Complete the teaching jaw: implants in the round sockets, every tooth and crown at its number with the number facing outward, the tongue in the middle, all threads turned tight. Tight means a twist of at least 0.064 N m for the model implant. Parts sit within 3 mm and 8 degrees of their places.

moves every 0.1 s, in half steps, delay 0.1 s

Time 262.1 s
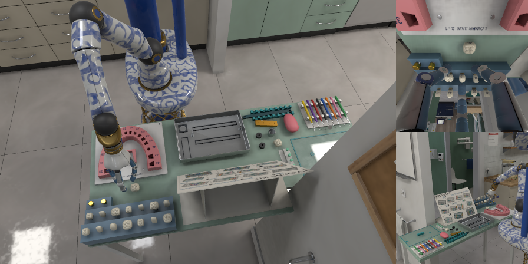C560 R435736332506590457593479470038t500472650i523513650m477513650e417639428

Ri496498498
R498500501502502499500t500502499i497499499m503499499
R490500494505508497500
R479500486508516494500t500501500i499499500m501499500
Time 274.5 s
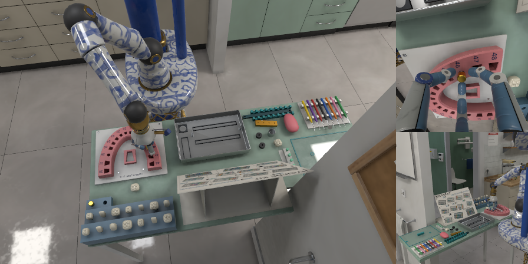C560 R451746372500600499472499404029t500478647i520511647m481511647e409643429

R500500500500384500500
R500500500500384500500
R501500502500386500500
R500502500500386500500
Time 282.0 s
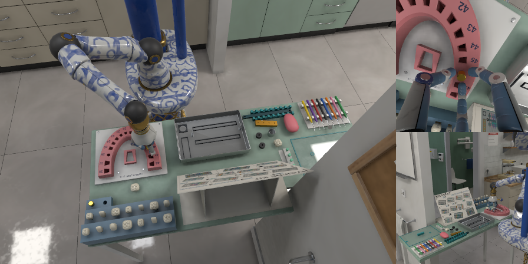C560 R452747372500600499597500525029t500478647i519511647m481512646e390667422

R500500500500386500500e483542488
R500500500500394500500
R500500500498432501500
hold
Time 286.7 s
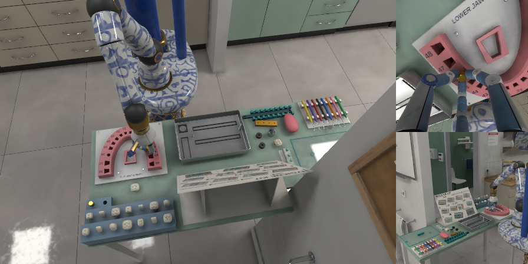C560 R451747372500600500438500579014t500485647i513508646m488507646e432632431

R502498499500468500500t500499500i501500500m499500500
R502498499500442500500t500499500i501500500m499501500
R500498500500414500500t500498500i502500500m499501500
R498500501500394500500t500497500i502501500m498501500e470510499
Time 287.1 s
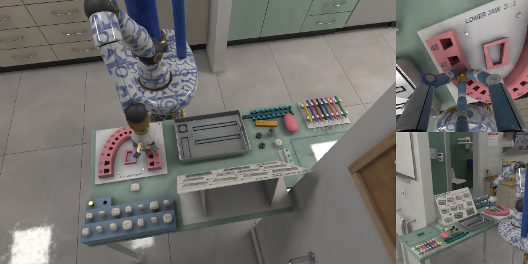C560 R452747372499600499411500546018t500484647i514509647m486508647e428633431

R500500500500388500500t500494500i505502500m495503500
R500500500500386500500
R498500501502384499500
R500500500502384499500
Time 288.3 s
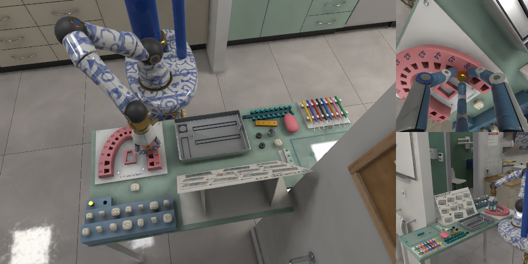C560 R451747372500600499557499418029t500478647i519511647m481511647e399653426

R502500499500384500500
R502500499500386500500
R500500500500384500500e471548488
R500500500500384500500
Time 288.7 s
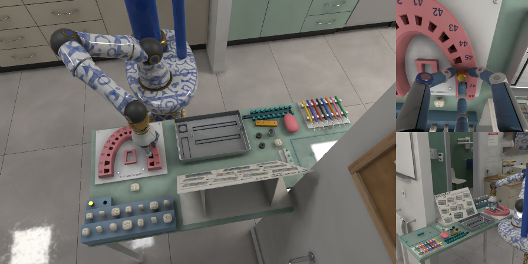C560 R452747372500600499600500492029t500478647i519511647m481511647e392663423

R500500500500384500500
R500500500501386502500e482542487
R500500500499386503500
R500500500500392500500
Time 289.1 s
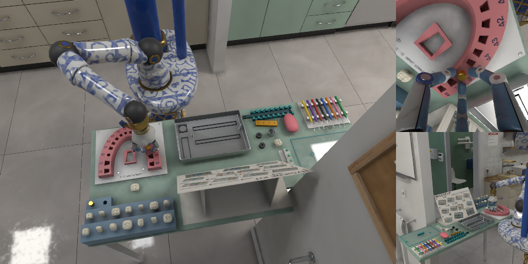C560 R451747371500600499569501572029t500478647i519511647m481511647e388673421

R501500502500432500500
hold
hold
R500500500500500500500
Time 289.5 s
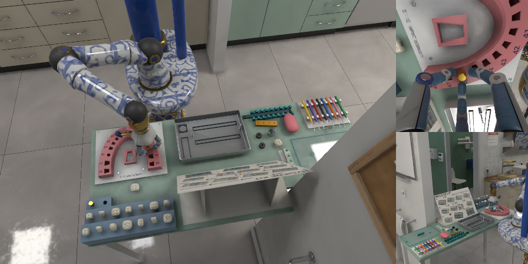C560 R452747372500600499544501590029t500478647i519511647m481511647e387675420

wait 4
R500500500
hold
hold
R500500500500502500500t500506500i495497500m505497500
Re504488503
R500500500500504500500t500506500i495497500m505497500e507478505
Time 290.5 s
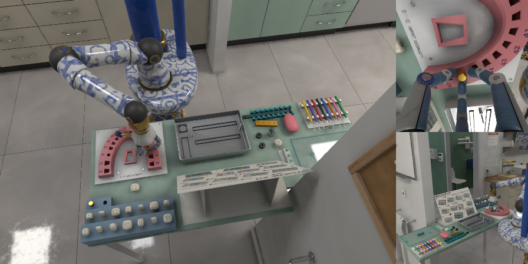C560 R452747372500600499545501589021t500482647i516510647m484510647e387674420

R500500500500510500500t500506500i495497500m505497500e506476508
R500500500500530500500t500506500i495497500m505497500e508478507
R500498500500556500500t500501499i499499499m505497499
R501500502500582500500t500505497i494497497m505497497
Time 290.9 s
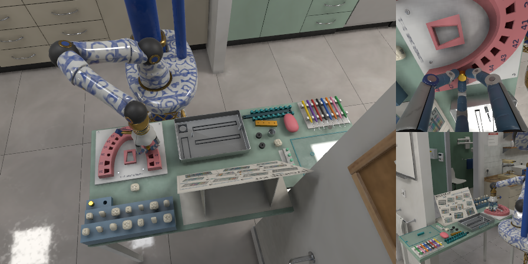C560 R451747371500600499565501576015t500485648i514508648m487508648e389668422

R501500502500600500500t500511494i486492492m512493492e517466507
R498500501500608500500t500518491i479489488m518489488
R498498501500610500500t500519490i478488486m520488487
R501498502500610500500
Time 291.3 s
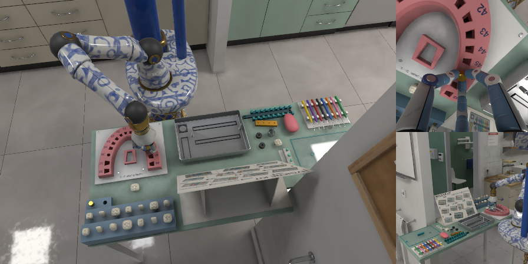C560 R451747372500600499600501506012t500486647i512508647m489507646e394660424

R501498502500610500500i480488487e528460511
R501498502500610500500
R501498502500610500500
R501498502500610500500
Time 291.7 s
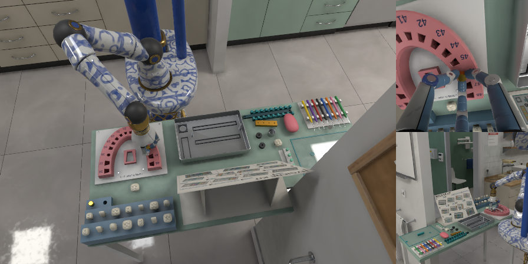C560 R451747372499600500571500430012t500486647i512508647m488507647e401650426

R501498502499610498500
R501498502499608498500
R501496502500610500500e535472507
R503496501500610500500
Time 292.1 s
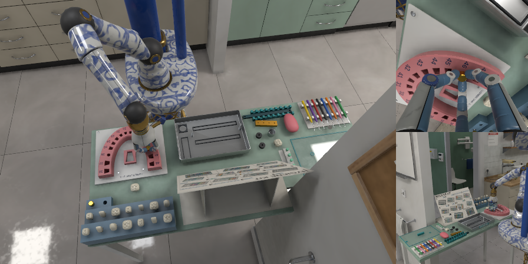C560 R451747372500600499494499400012t500486647i512508647m489507647e410643428

R502498499500608500500
R500496500500610500500t500517491i480487487m519487486
R500496500498610501500
R500496500498610501500
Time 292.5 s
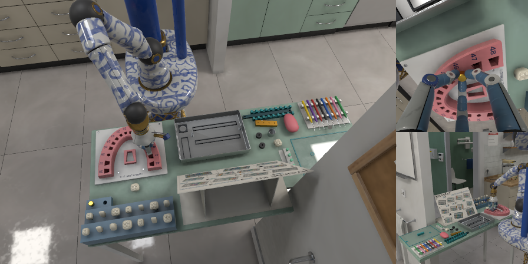C560 R451748372500600499422499438012t500486647i512507647m489507646e420636430

R502496499500610500500
R500496500500608500500
R500496500500610500500
R499496498500610500500
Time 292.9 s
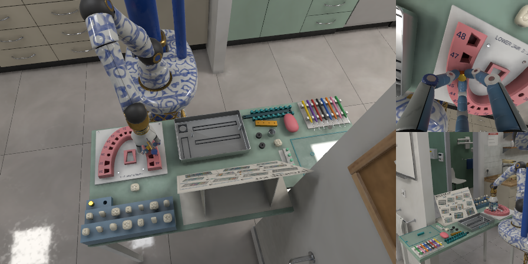C560 R451748372500600499401500517012t500486647i514506647m490508646e428633431

R499496498500610500500i478490486m517485487
R499496498498610501500
R499496498501602502500i476494486m514481487
R500496500501564502500i476496487m513478487
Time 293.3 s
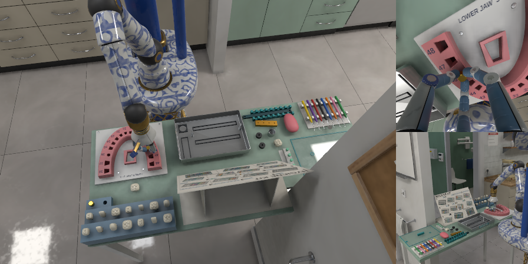C560 R451748372500600499445500584012t500487647i514501646m493513646e434631431

R498496501500520500500i476499488m511476487
Ri476501488m511474487
Ri476502488m510473487
Rt500513494i482498491m510480490
Rt500504498i494500498m504494497
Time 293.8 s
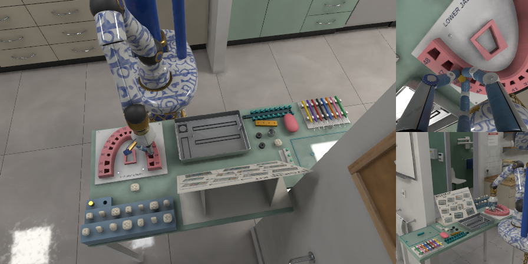C560 R451748372500600499453501588012t500486647i514500646m493513646e434631431

Rt500499500i501500500m500501500
Rt500499500i501501500m499501500
Rt500499500i501502500m498500500
Rt500498499i502502499m498500499
Rt500495499i504505500m494501500
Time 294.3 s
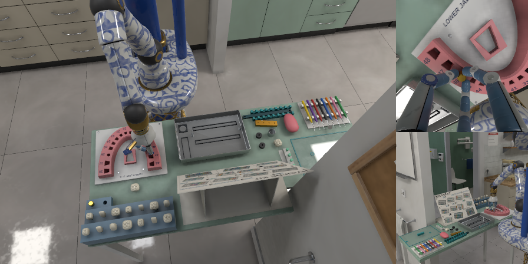C560 R451747372500600499453501588017t500484647i516501646m491514646e434631431

Rt500495499i503507500m493499500
Ri502507501m493498501
Ri500505501m495497501
R500498500
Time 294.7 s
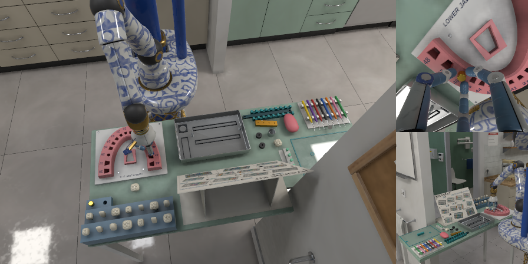C560 R451747372500600499453500588025t500479646i519508646m484513646e434631431

R500490500i500502500m498498500
R500478500
R500462500
R498450501
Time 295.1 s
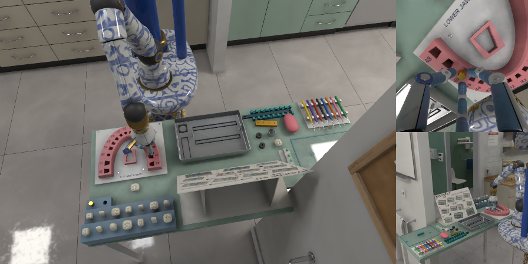C560 R451744372500600499453501588026t500478646i518510646m482511646e436629434

R487434502500494500500
R474422502500486500500e511484548
R462420504500476500500
R452424507502466499500
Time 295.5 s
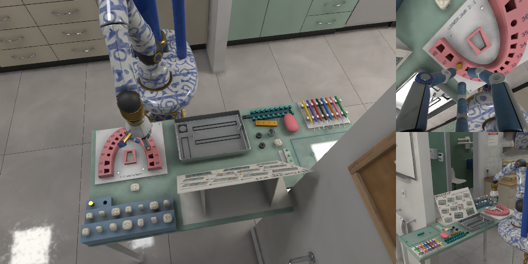C560 R447728372499600498447501585026t500478646i518510646m482510646e439626445

R445426508503460501500
R445432506503460501500
R451442505500468500500
R462456504500478500500
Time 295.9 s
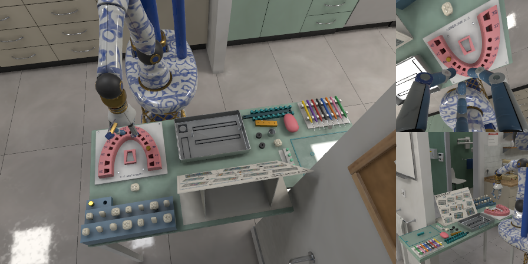C560 R436713373500600499425500566026t500478646i518510646m482510646e443624452

R479476504
R492492502
hold
hold
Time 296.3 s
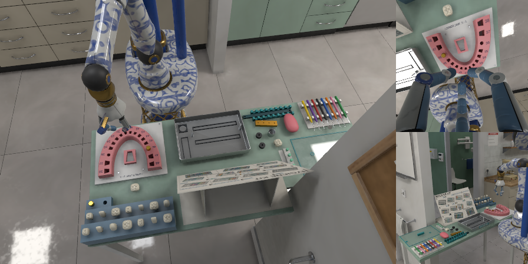C560 R432708374499600499421500561027t500478646i518510646m482510646e443624452

hold
R499496498500498500500
R497488495497494504500
R495478491494490505500
R495468487492486506500
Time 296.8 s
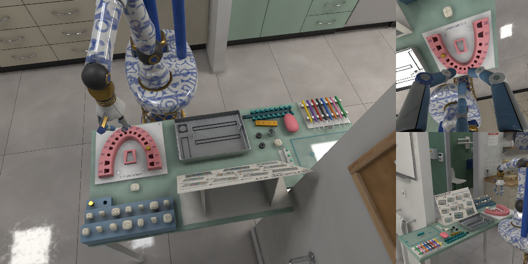C560 R431705373497600497418500557027t500478646i518510646m482510646e445623453

R495458480489482510500
R494448476488476513500
R496438475488470517500
R497434472489466522500e539498507
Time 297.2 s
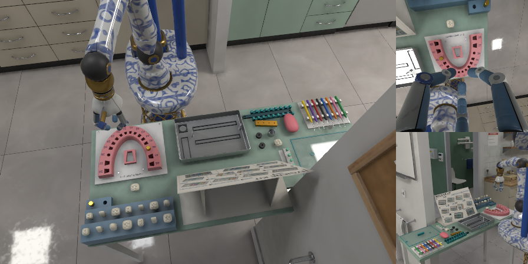C560 R430694368489599487409496542027t500478646i518510646m482510646e450623456

R501434466490462525500e552500501
R504438464495460530500e555504490
R510442459498456532500e558508482
R514450453504452534500e561512469
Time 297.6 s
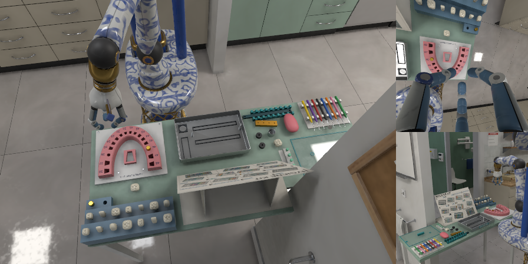C560 R431680360474594477404476512027t500478646i518510646m482510646e462624454

R516466447511450535500e557516458
R515484441518448536500
R512504436523446533500
R509524430531446529500e528532423
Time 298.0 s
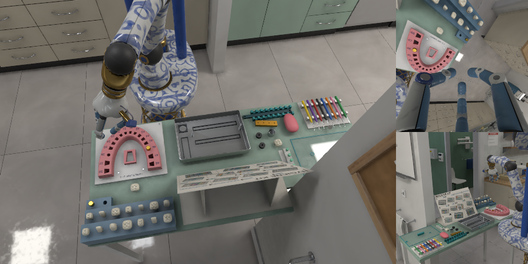C560 R434675347460588476416454471027t500478646i518510646m482510646e474628442

R501544428535446525500e513536415
R490564427538446517500e498540411
R480582429539446510500e482544408
R470594437539448502500e467546413
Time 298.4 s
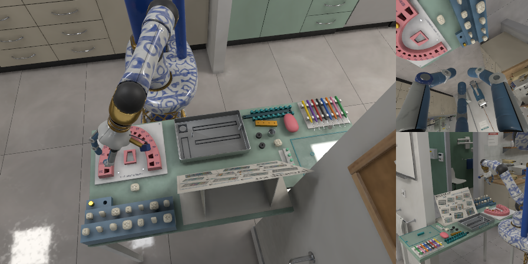C560 R433689331455588484444459428027t500478646i518510646m482510646e474638421

R461602446538448496500e451548417
R454604454535452489500e440548425
R450602463530456485500e429546435
R447598471526458480500e421546446
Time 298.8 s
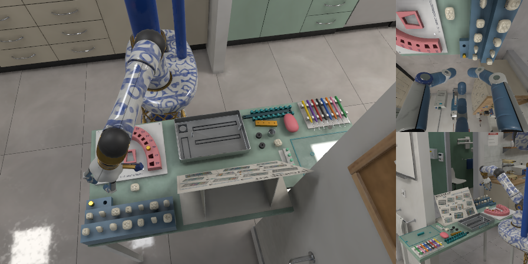C560 R424713321464593496474486405027t500478646i518510646m482510646e462649403

R447590480520462477500e418546459
R448580486514466475500e419542469
R448568491510470475500e424540478
R453556495503474476500e427532485
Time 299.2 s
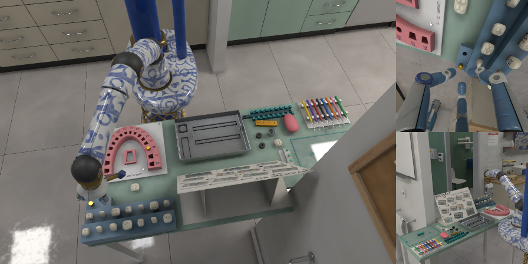C560 R413731317481598502499502400027t500478646i518510646m482510646e444660394

R459546498500478478500e436526494
R464536500499484480500e445526497
R470528499499488485500e454524499
R475520499497490490500
